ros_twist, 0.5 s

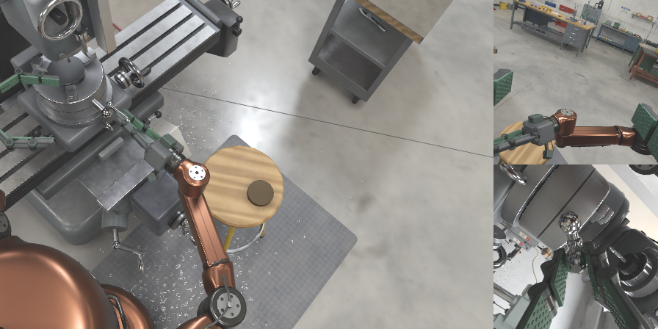R 470 376 1085, -23 97 2, -81 -20 55, 22. L 303 309 1379, 85 -51 -14, -51 -86 6, 138. Camera 234 -219 2225, 35 23 -91, 79 -59 16

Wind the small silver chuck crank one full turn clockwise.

right_twist: {linear: {x: 0.010, y: 0.003, z: -0.034}, angular: {x: -0.26, y: 1.18, z: 0.01}}
right_gripper: {position: 0.016}
left_twist: {linear: {x: 0.000, y: 0.000, z: 0.000}, angular: {x: 0.00, y: 0.00, z: 0.00}}
left_gripper: {position: 0.138}
